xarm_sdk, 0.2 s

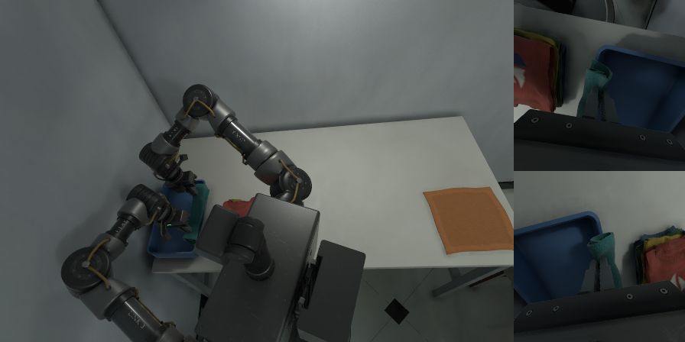R 488 -238 112, -20 -7 -98, -92 -34 21, 5. L 432 -88 112, -20 -8 -98, 92 34 -21, 7. Base. Camera -96 128 1074, 32 -46 -83, -91 -38 -14
right.set_servo_cartesian([488.3, -237.9, 111.7, 167.6, 0.2, -69.6])
right.set_gripper_position(40)
left.set_servo_cartesian([431.7, -87.7, 112.4, -167.9, 0.2, 110.3])
left.set_gripper_position(54)
base.move(0.0, 0.0, 0.0)

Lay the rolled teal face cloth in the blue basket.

right.set_servo_cartesian([495.6, -235.8, 104.0, 169.2, 0.1, -69.5])
right.set_gripper_position(0)
left.set_servo_cartesian([439.7, -85.1, 104.5, -169.2, 0.1, 110.3])
left.set_gripper_position(38)
base.move(-0.2, 0.0, 0.0)
